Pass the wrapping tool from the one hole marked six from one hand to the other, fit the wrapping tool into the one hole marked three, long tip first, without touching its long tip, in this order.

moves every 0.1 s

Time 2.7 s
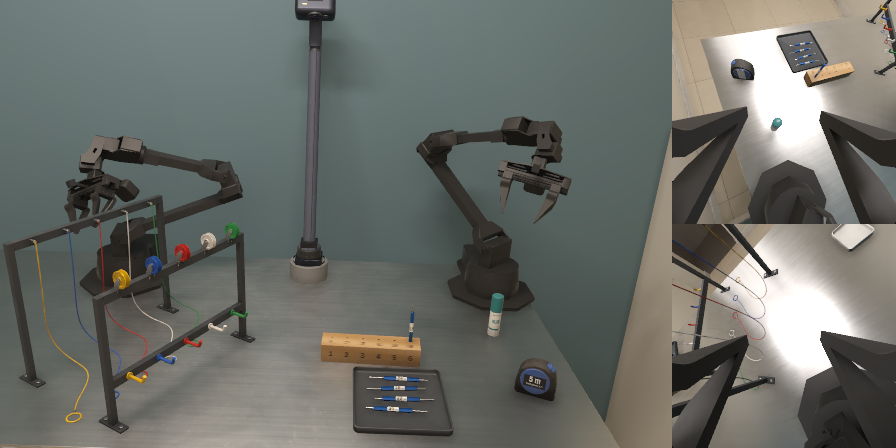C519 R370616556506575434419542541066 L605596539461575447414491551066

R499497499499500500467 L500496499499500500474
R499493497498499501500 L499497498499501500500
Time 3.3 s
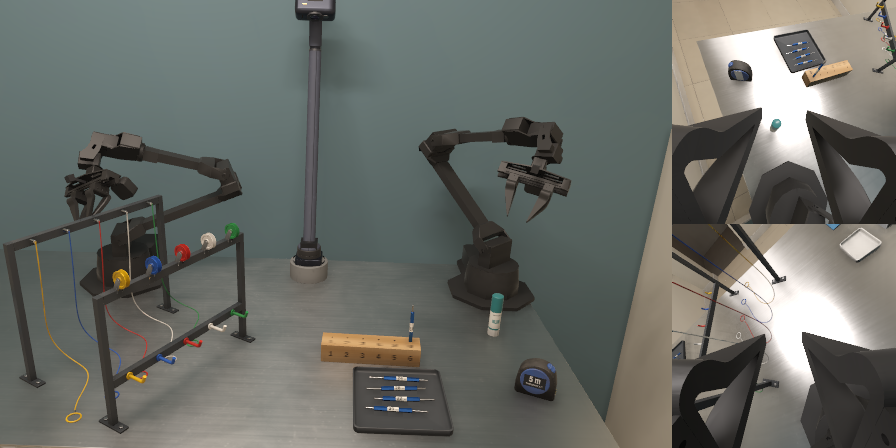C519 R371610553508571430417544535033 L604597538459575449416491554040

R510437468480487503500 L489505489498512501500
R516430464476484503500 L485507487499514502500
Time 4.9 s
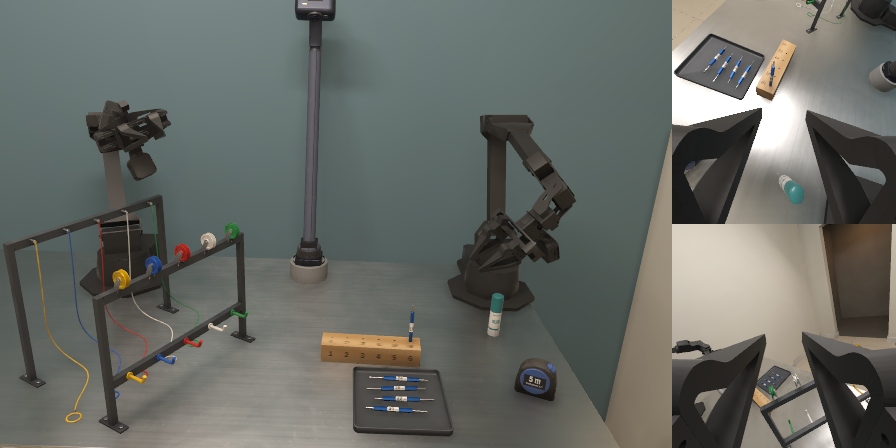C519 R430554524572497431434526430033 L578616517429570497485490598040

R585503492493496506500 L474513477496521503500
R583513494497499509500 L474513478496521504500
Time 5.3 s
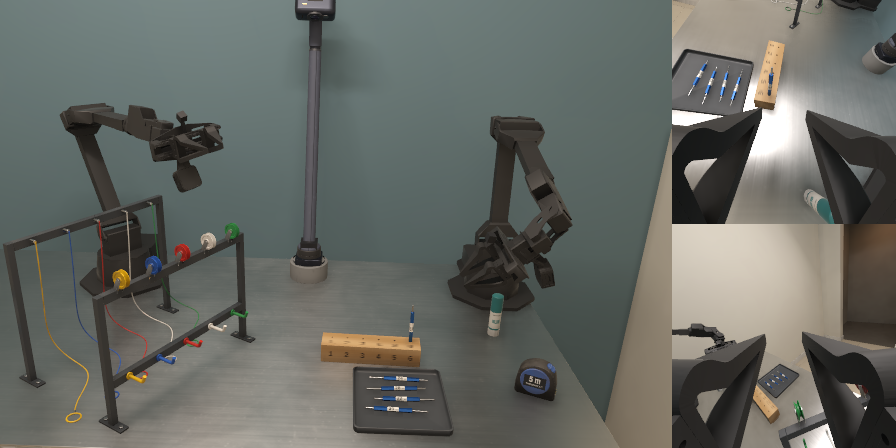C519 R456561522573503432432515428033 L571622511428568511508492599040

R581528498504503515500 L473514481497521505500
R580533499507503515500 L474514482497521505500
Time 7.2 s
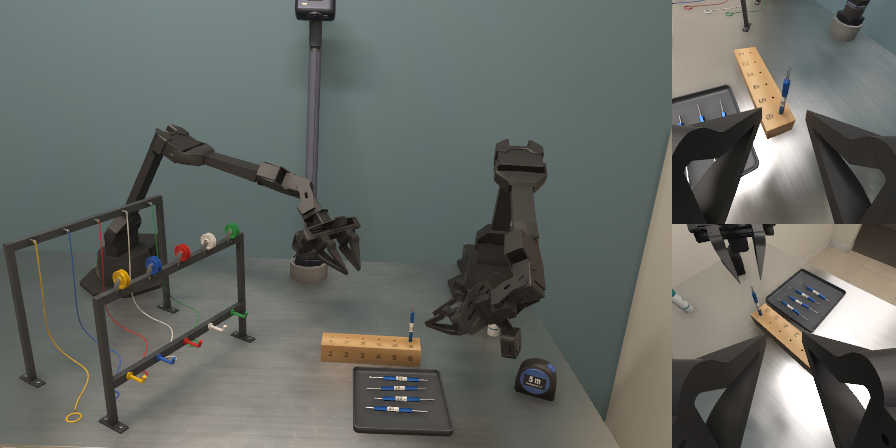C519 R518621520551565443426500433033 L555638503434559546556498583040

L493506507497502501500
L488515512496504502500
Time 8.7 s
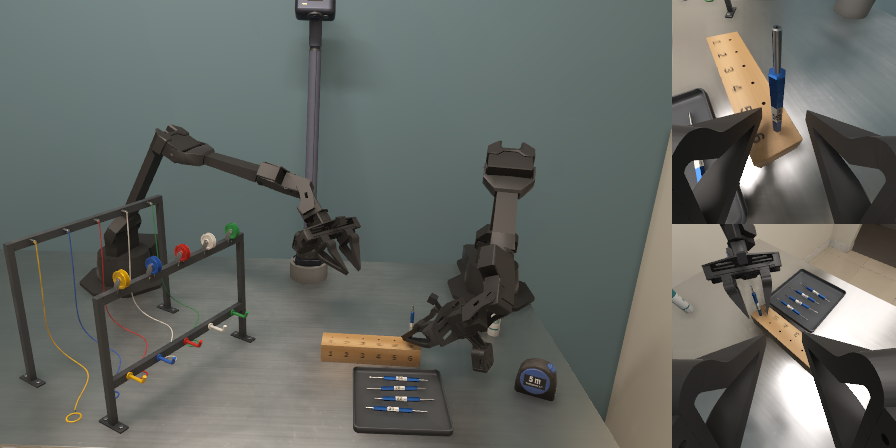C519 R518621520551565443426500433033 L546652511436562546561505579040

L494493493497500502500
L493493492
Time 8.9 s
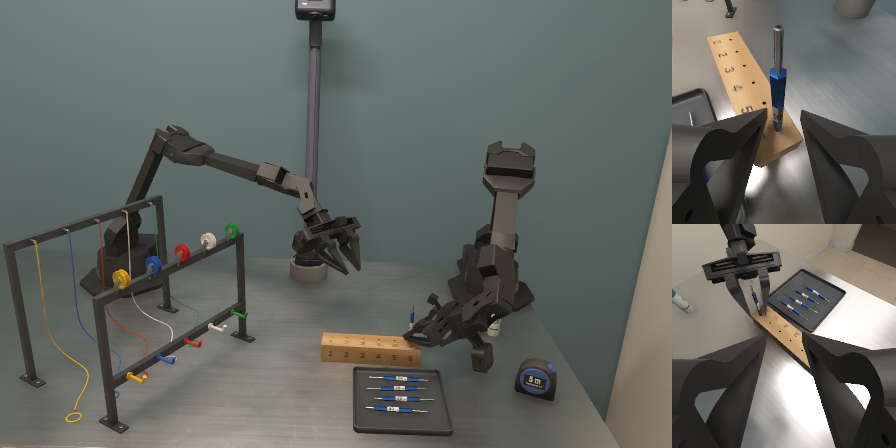C519 R518621520551565443426500433033 L546652510436562545561505579026

L493492491
hold
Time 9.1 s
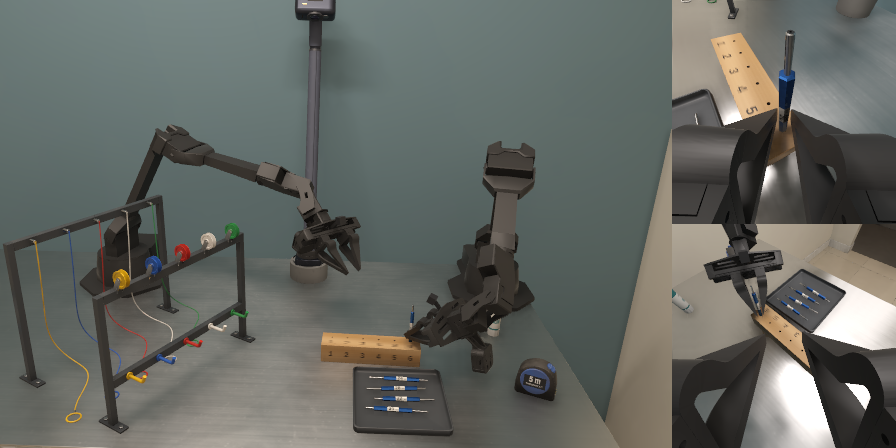C519 R518621520551565443426500433033 L546651509436562545561506579008

L495494495
hold
L496493496
L496488496497500501500
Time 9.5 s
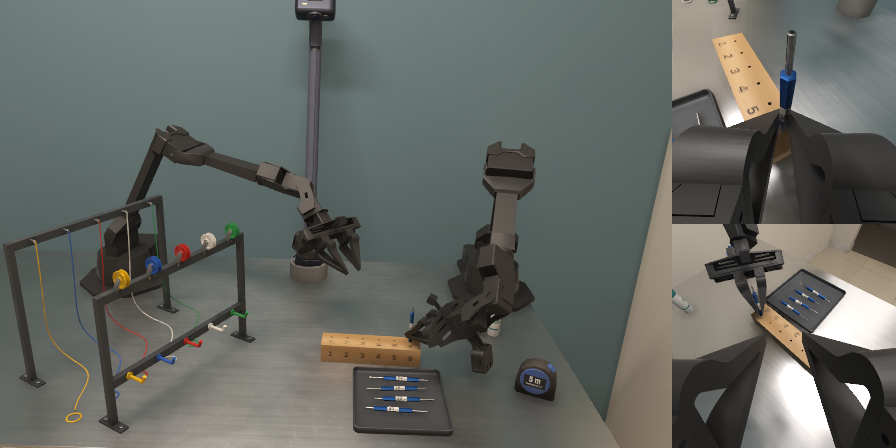C519 R518621520551565443426500433033 L546651509436562545561506579006

L496482496496500502500
L496475496
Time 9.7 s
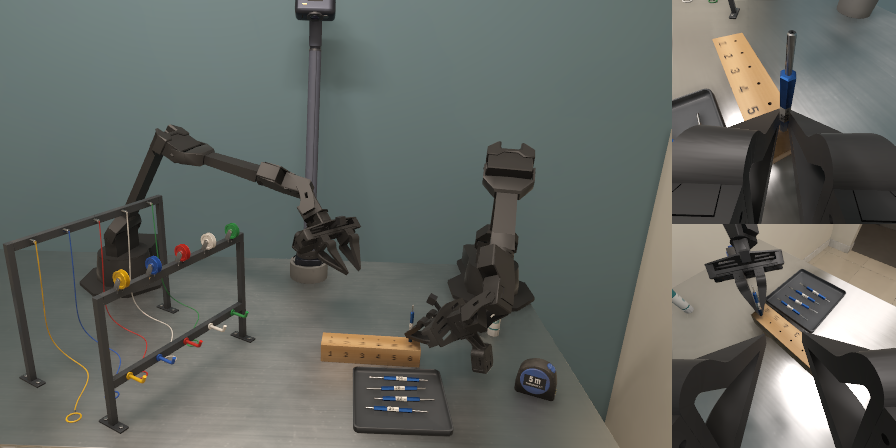C519 R518621520551565443426500433033 L546651509436562545561506579006

L495467496
R501485494 L494459496496501502500
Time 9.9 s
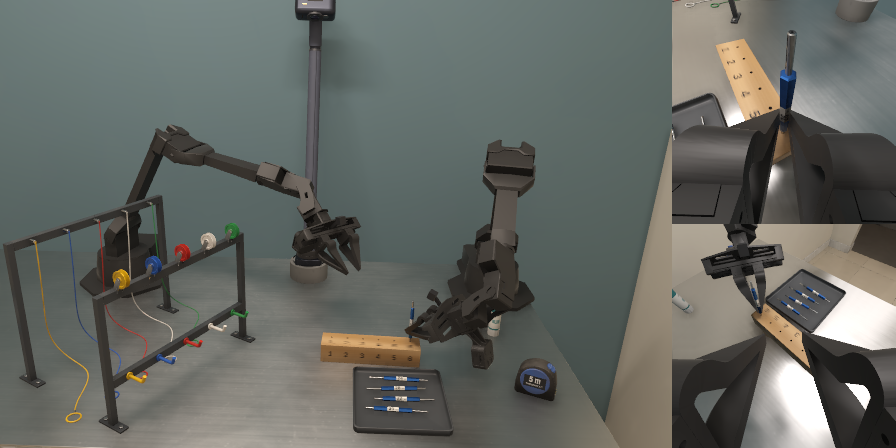C519 R518621520551565443426500433033 L545648509435562545560506579006

R502485493498500497500 L491457497496502502500
R502484490498500496500 L480462501497506502500
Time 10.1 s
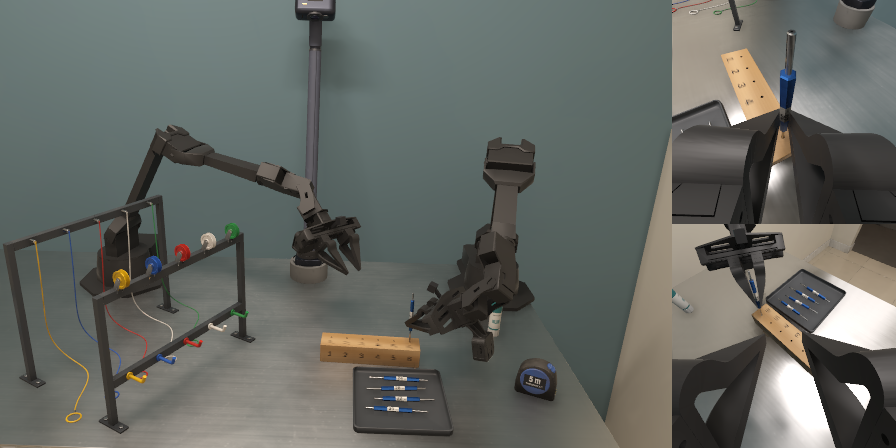C519 R518621520551565443426499433033 L545643509436562545561506579006

R502483488497500495500 L468470505498510502500
R503481486 L455477510498514502500
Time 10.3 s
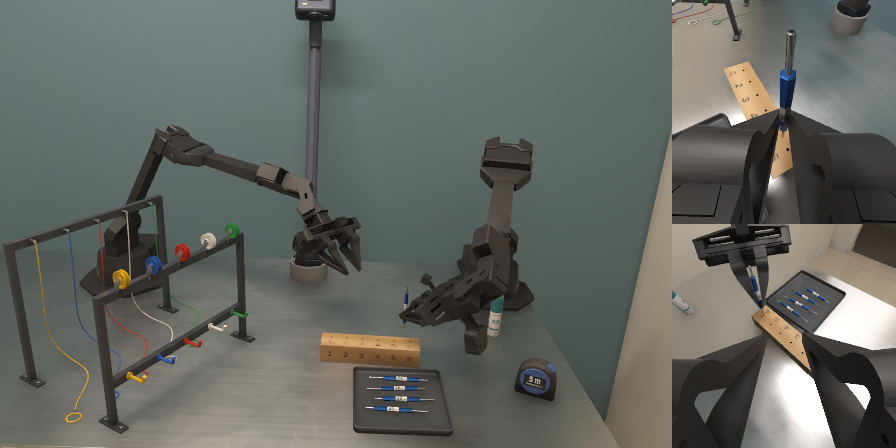C519 R518621519552564443426500432033 L540640509438562548565506576006

R503481486497500495500 L448483513499516501500
R504481486498500495500 L449488513499515501500
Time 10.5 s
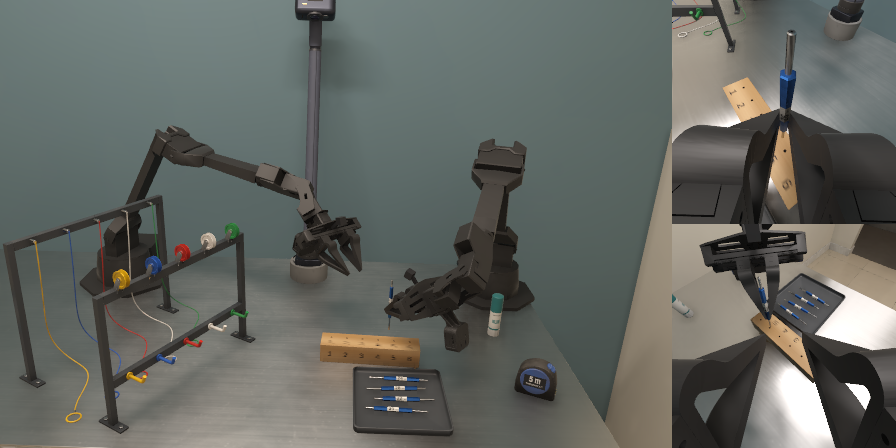C519 R519620517553563443426500432033 L532638511442562553571506570006

R504482486498500494500 L454489511499513502500
R504483487 L465490506498508502500
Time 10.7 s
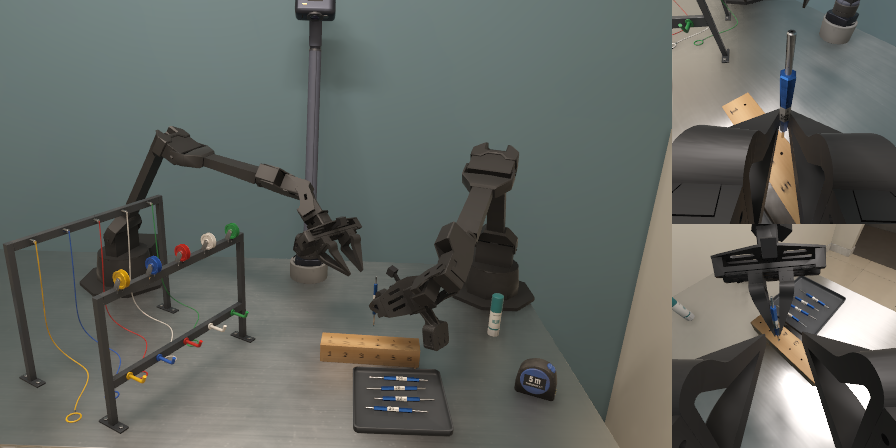C519 R519620516554562443426502432033 L526638513446562557576506565006

R503483489498500495500 L477491501
L486491498
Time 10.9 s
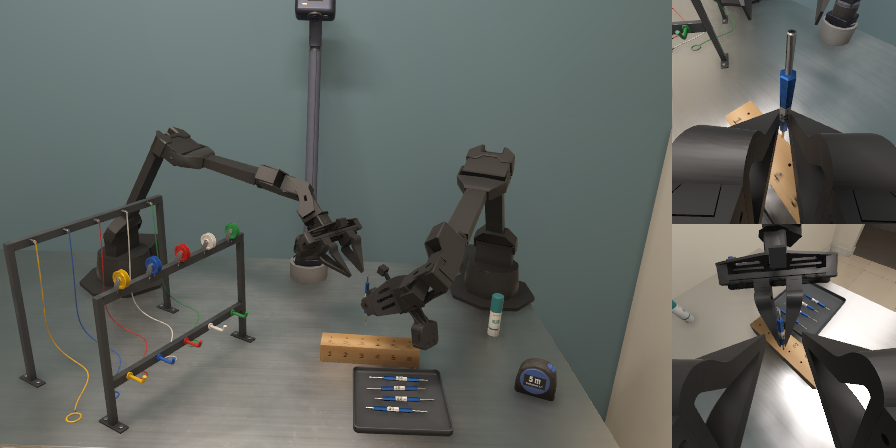C519 R519620515554562443426502432033 L522638514447562558577506563006

hold
hold
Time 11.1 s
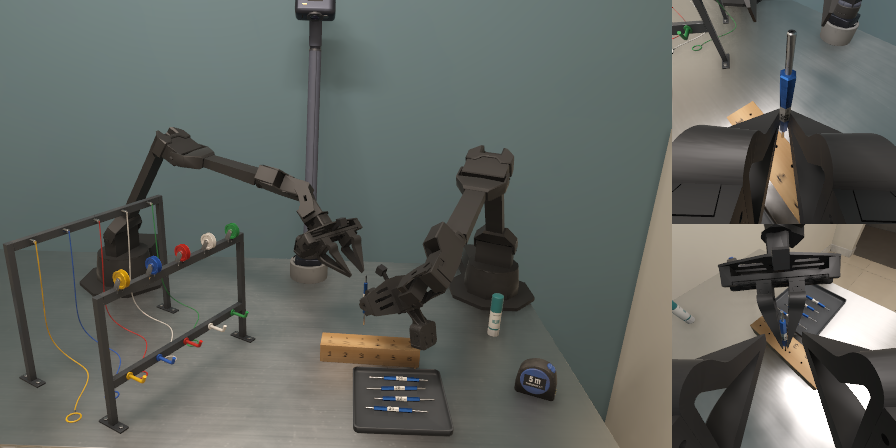C519 R519620515554562443426503432033 L522638513447562558577506563006

R502484495
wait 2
R504486492
R506488488497499496500
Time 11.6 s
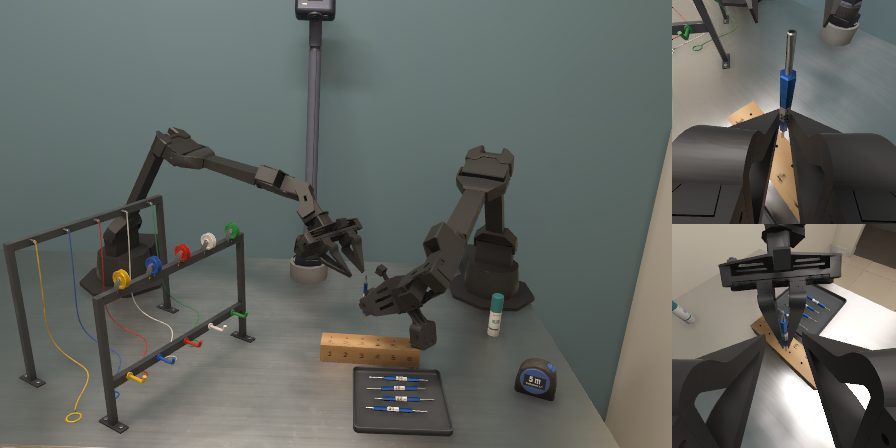C519 R520620515554562443426503432033 L522638513447562558577506563006

R509492484
R511495480
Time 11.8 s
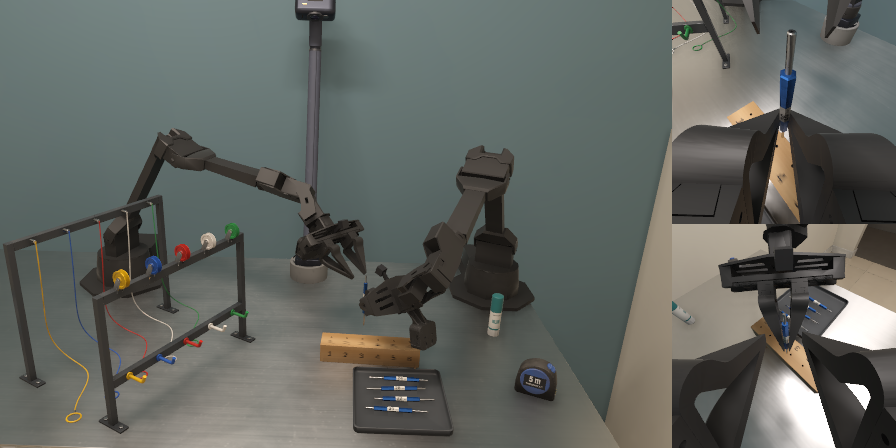C519 R521621513555561443427503432033 L522638513447562558577506563006

R511497479
R511496480
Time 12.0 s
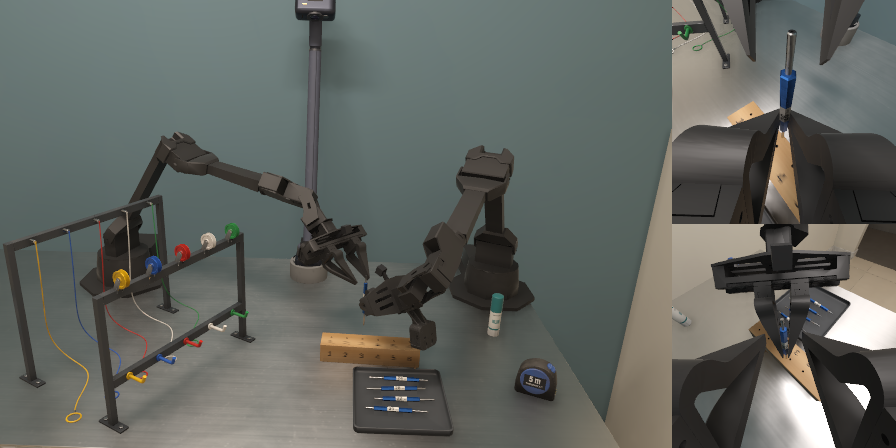C519 R522623511555561443427502432033 L522638513447562558577506563006

R509494483
R507491487
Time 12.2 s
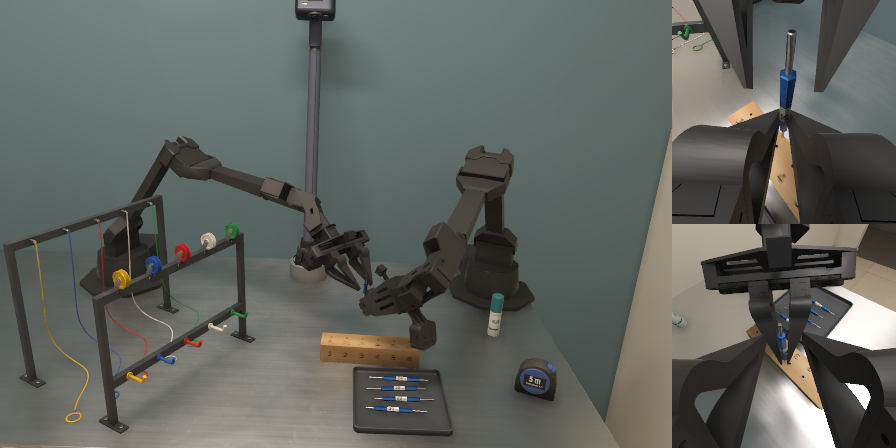C519 R524625509555561443427503432033 L522638513447562558577506563006

R505488490
hold
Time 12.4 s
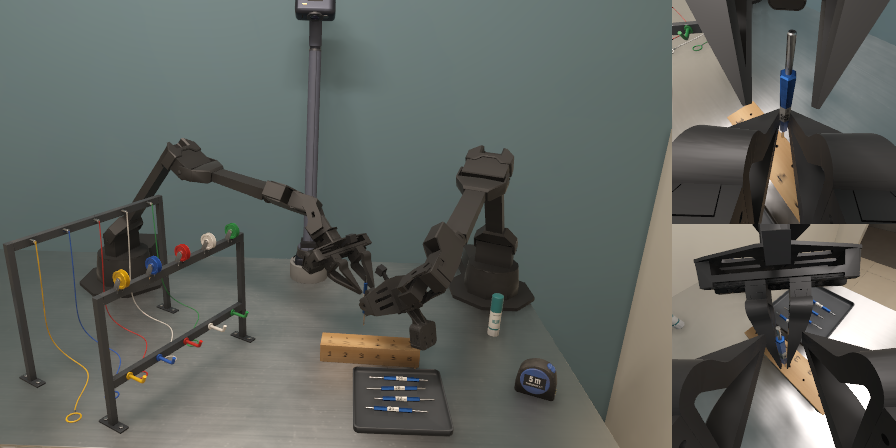C519 R525626508555561443427503432033 L522638513447562558577506563006

hold
L496492499
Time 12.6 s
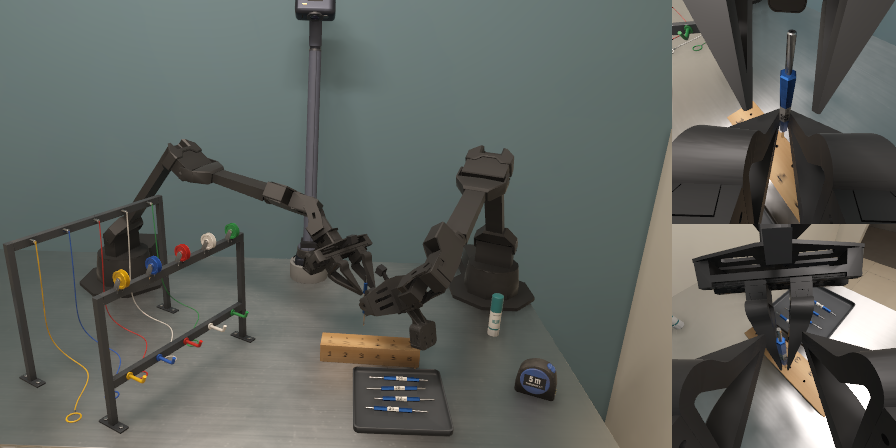C519 R525626508555561443427503432033 L522638513447562558577506563006

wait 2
R504483498498499497467
R506483500
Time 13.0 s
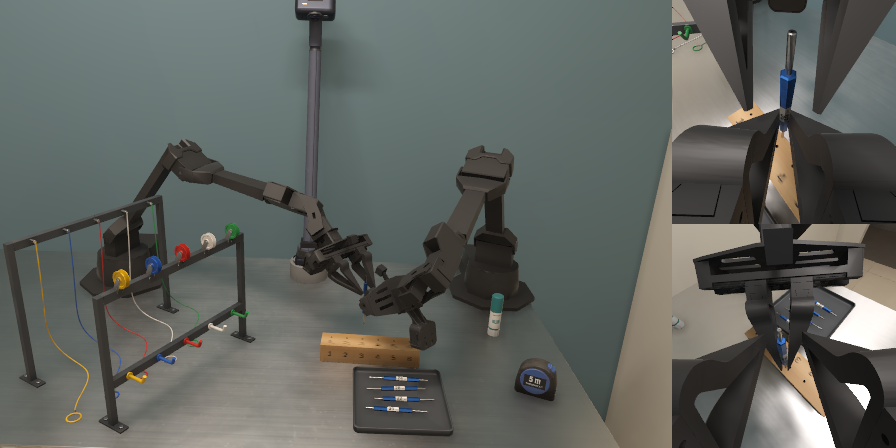C519 R525626508556561443427503431028 L522638513447562558577506563006

R507483501
hold
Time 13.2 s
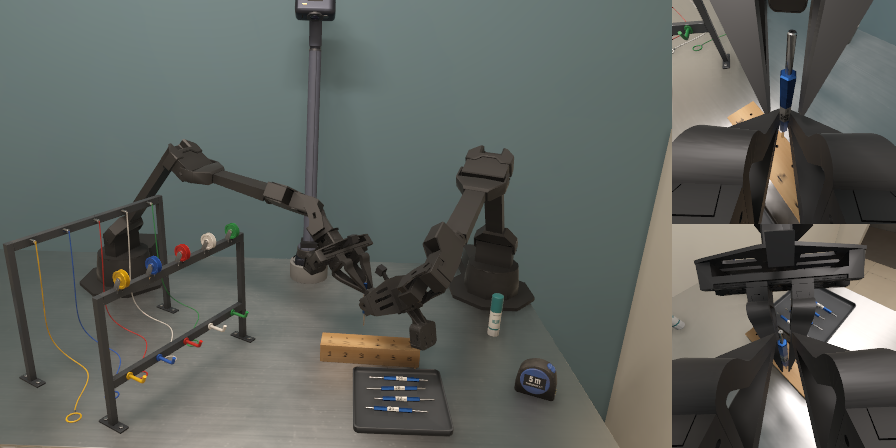C519 R525626508556561443427503431010 L522638513447562558577506563006

hold
R505484501
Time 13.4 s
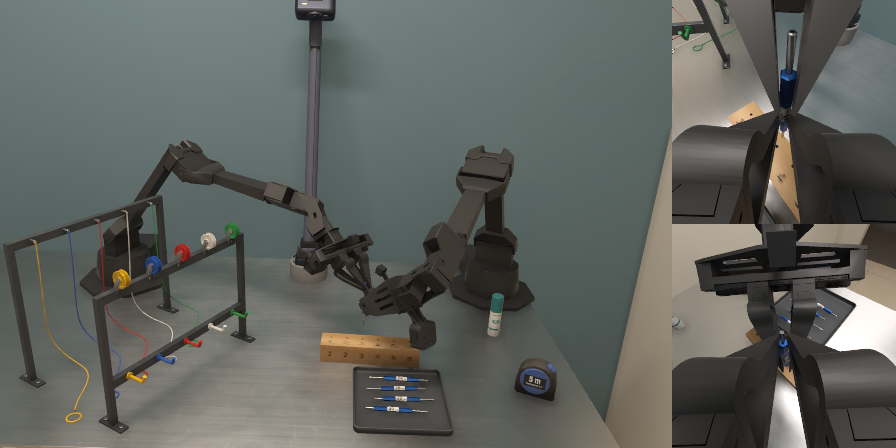C519 R525626508555561443427503432005 L522638513447562558577506564006

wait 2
L496492499499500502527
hold
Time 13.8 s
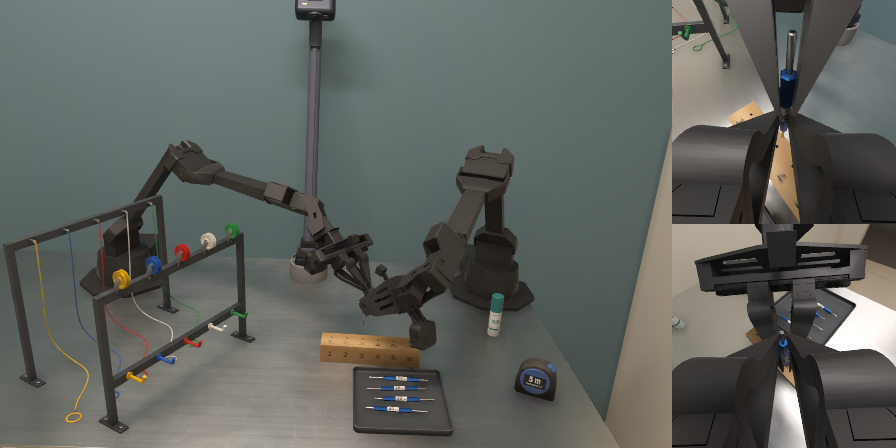C519 R525626508555561443427503432005 L522638513447562558577506564009

hold
hold
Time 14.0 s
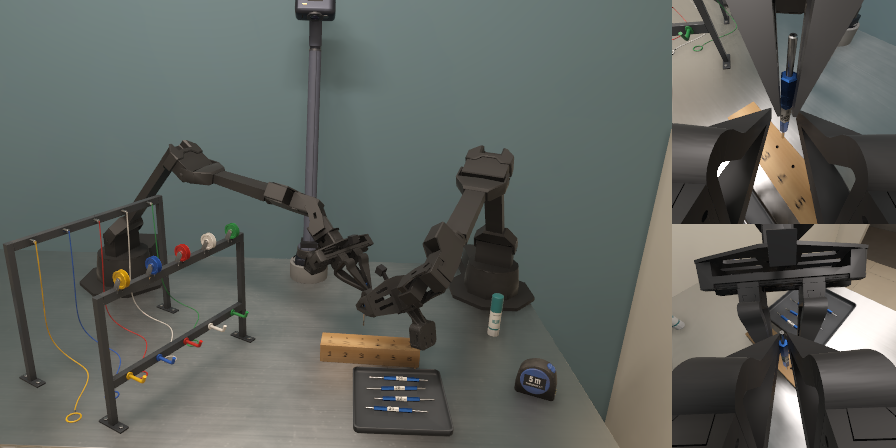C519 R525626508555561443427503432005 L522638513447562558577506564027

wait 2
L498492497
L502492494
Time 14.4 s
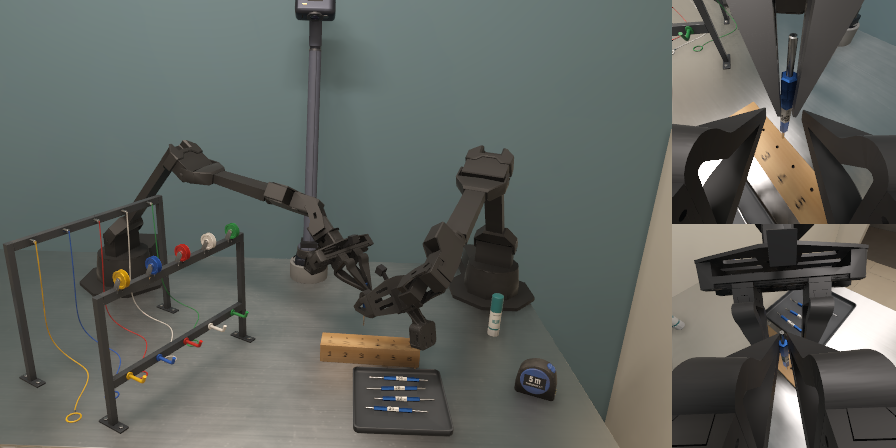C519 R525626508555561443427503432005 L522638513447562558577506564033

R503487499 L505492490
R500492496499499498500 L509493484
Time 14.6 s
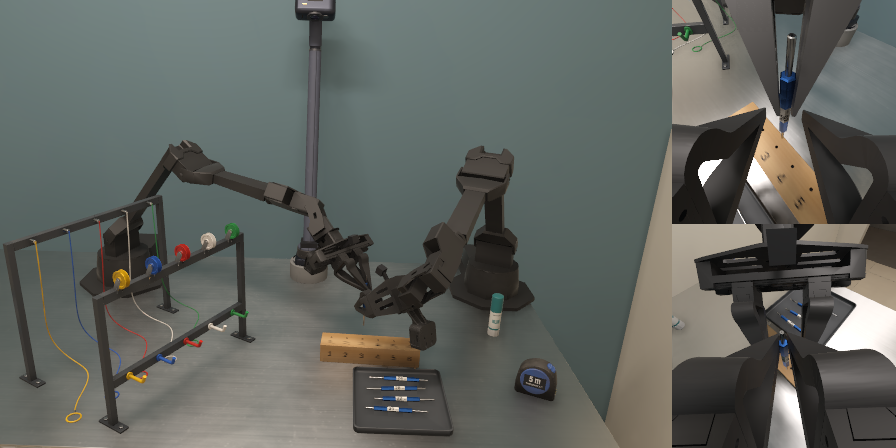C519 R525626508556561443427503431005 L522637513447561559577506563033

R498497495 L513493478
R496501494499500499500 L515494473498499501500
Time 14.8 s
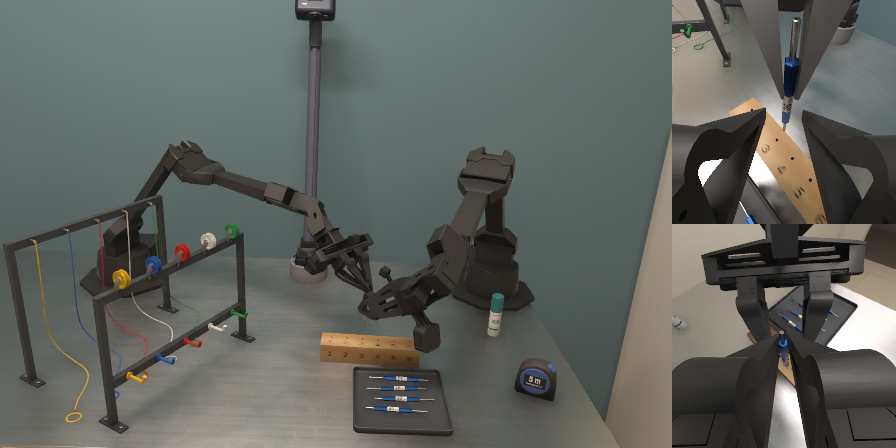C519 R526626508556561444428503431005 L524638511447561559577506563033

R495503493 L517493470
R496502493 L518493468
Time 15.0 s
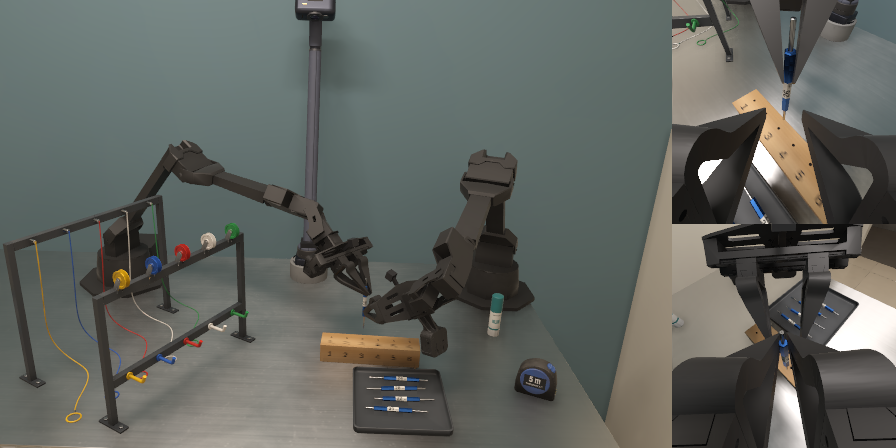C519 R525628507556561444428503431005 L527638507447561558577506564033

R498501494 L517493469499499501500
R498499494500501498500 L515493471
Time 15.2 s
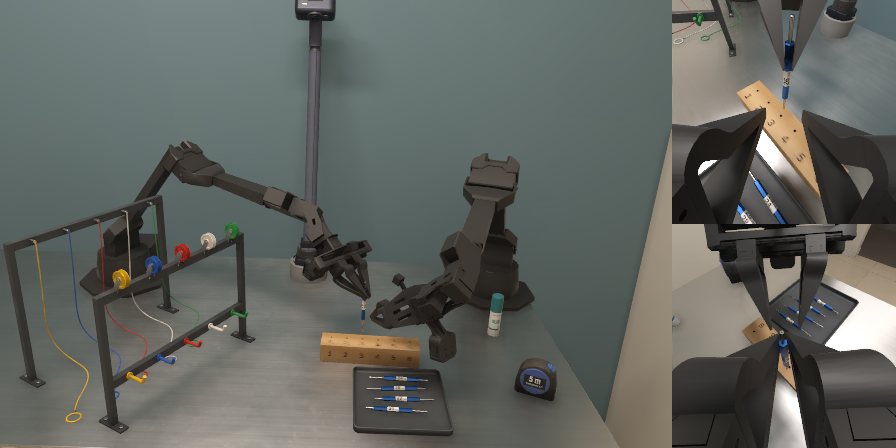C519 R525629507556561444428503431005 L530638503447561558577505564033

L512494476
R498494495 L508494481
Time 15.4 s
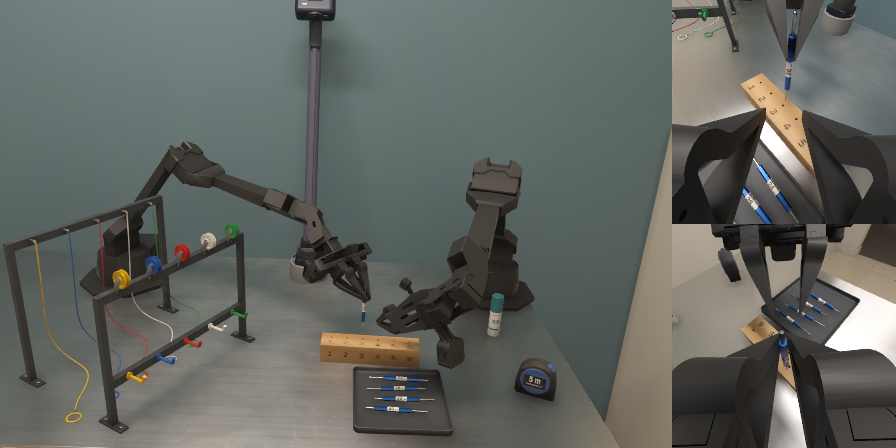C519 R525630507556561444428503431005 L532638500447561558576505564033

L505493486
hold
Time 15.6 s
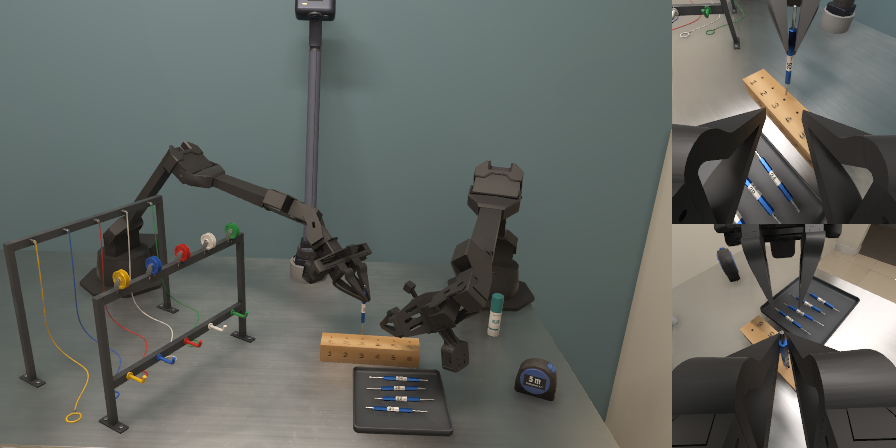C519 R525631507556561444428503431005 L534638497447561559576505564033

L500492494
hold
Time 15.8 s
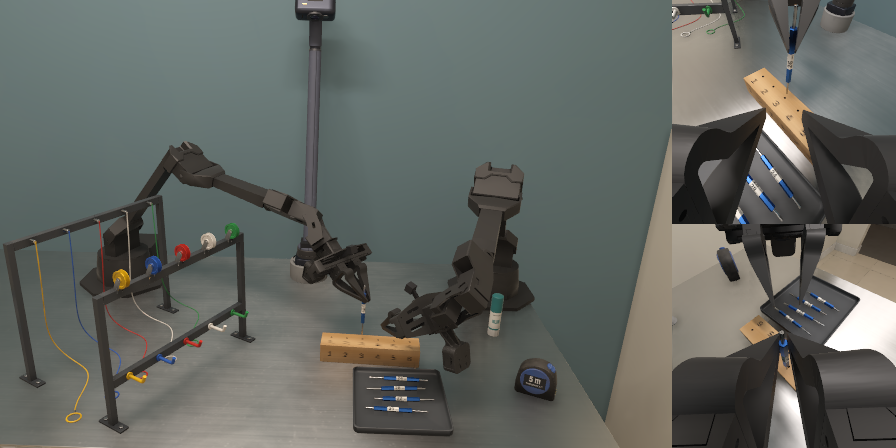C519 R525631507556561444428503431005 L534638497447561559577505564033

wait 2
R499493494
R498495492498500497500
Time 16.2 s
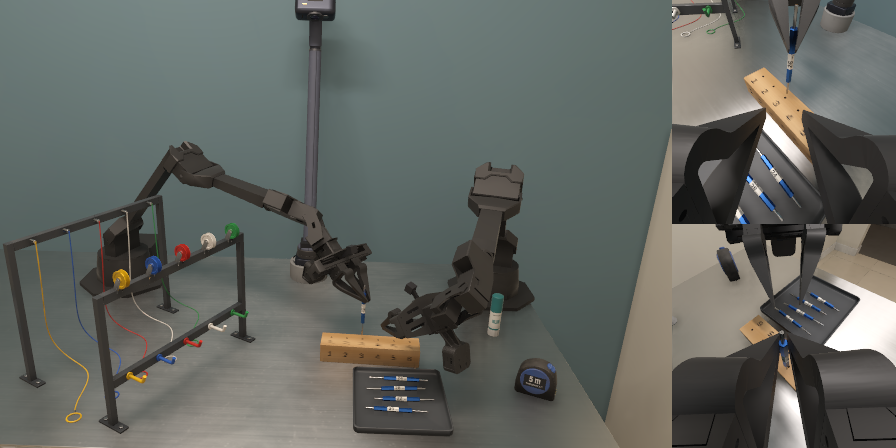C519 R525631507556561444428503431005 L534638497447561559577505564033

R498496492
hold
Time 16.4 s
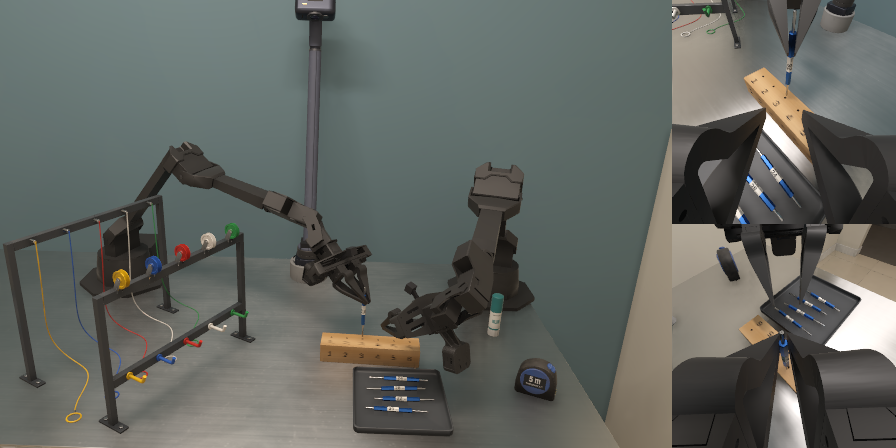C519 R525632506557561444428503431005 L534638497447561559577505564033

R498494494499501498500
R498495496
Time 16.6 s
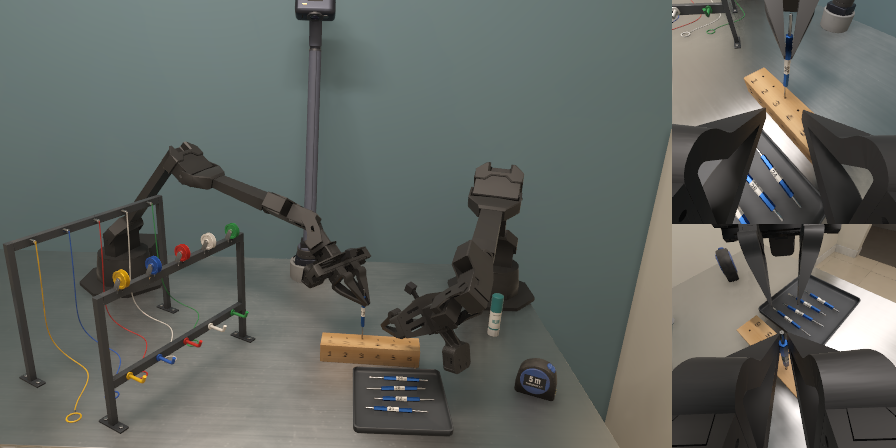C519 R525632505557560444428503431005 L534638497447561559577505564033

R498496496
R498496496
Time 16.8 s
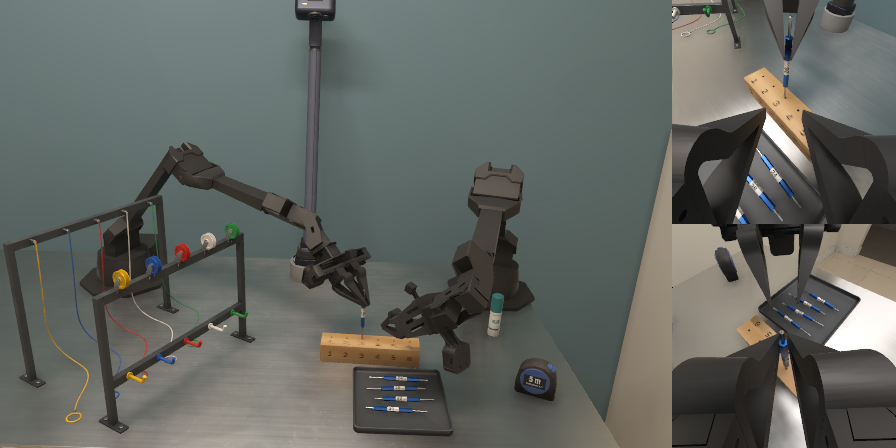C519 R525632505557560444428504431005 L534638497447561559577505564033

R498498496
R498500496
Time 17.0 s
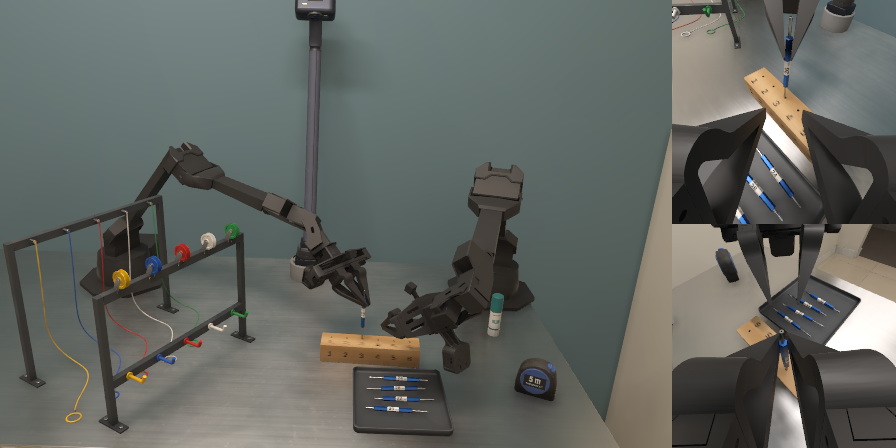C519 R525632505557560444428504431005 L534638497447561559577505564033

hold
hold
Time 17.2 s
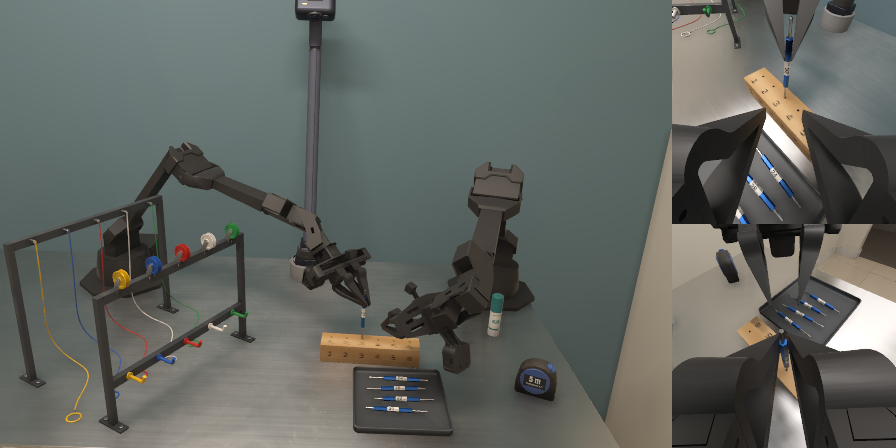C519 R525632505557559444428504431005 L534638497447561559577505564033

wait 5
R501480498498500497500
R504463500497500494500
R505454503
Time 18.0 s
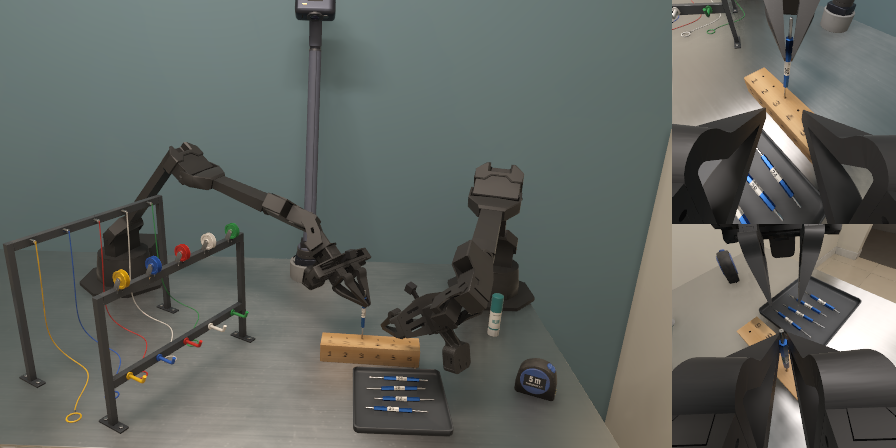C519 R525632505557559443428504431005 L534638497447561559577505564033

R506448506496499493500
R508445509
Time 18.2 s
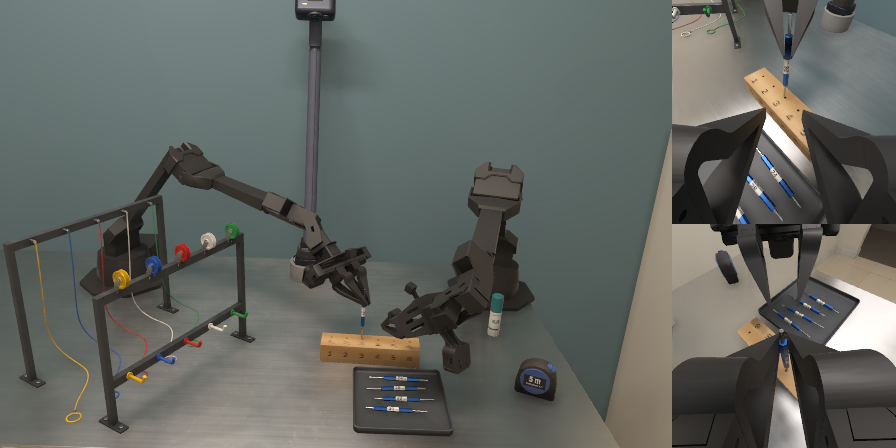C519 R525631505557559443427504431005 L534638497447561559577505564033

R508448511496498493500
R505466507497499496500
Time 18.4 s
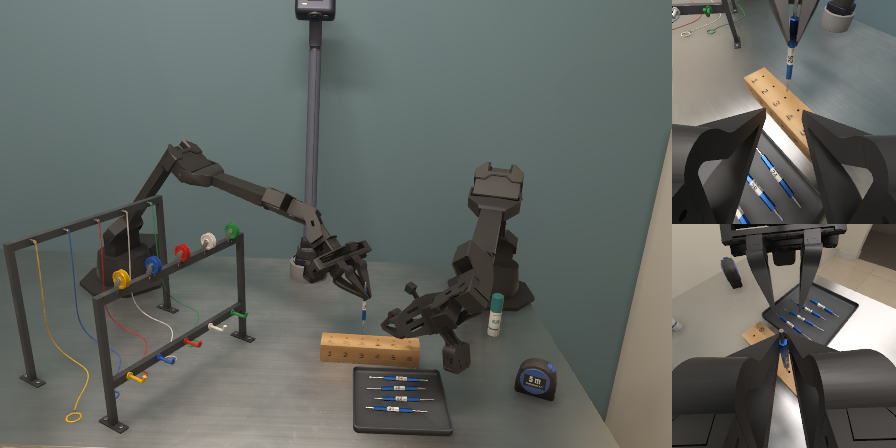C519 R525628506558558443428504431005 L534638497447561559577505564033

R501483502499500498500
R499491497
